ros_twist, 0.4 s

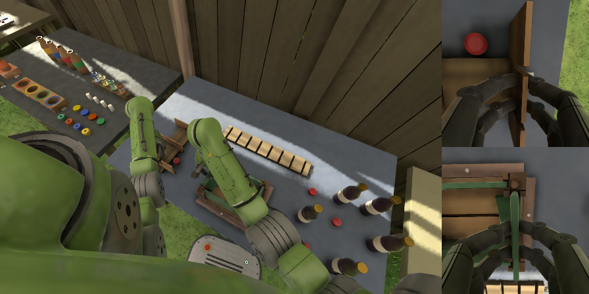R 367 153 129, 0 -2 -100, 19 98 -2, 2, tips 19 -8 146, 18 9 146, -18 9 146, -18 -9 146. L 377 416 65, -24 -7 -97, -96 19 22, 1, tips 18 13 149, 18 -4 144, -18 -6 145, -18 12 147. Base. Camera 98 24 797, 49 16 -85, 32 -95 0

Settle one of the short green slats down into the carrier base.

right_twist: {linear: {x: -0.021, y: -0.104, z: 0.081}, angular: {x: 0.00, y: 0.00, z: 0.00}}
right_gripper: {position: 0.000}
right_thumb: {thumb_x: 0.000, thumb_y: 0.000, thumb_z: 0.000}
right_index: {index_x: 0.000, index_y: 0.000, index_z: 0.000}
right_middle: {middle_x: 0.000, middle_y: 0.000, middle_z: 0.000}
right_ring: {ring_x: 0.000, ring_y: 0.000, ring_z: 0.000}
left_twist: {linear: {x: 0.000, y: 0.000, z: 0.000}, angular: {x: 0.00, y: 0.00, z: 0.00}}
left_gripper: {position: 0.011}
left_thumb: {thumb_x: 0.000, thumb_y: 0.017, thumb_z: -0.003}
left_index: {index_x: 0.000, index_y: -0.017, index_z: 0.001}
left_middle: {middle_x: 0.000, middle_y: -0.018, middle_z: 0.001}
left_ring: {ring_x: 0.000, ring_y: 0.017, ring_z: -0.001}
cmd_vel: {linear: {x: 0.000, y: 0.000}, angular: {z: 0.000}}
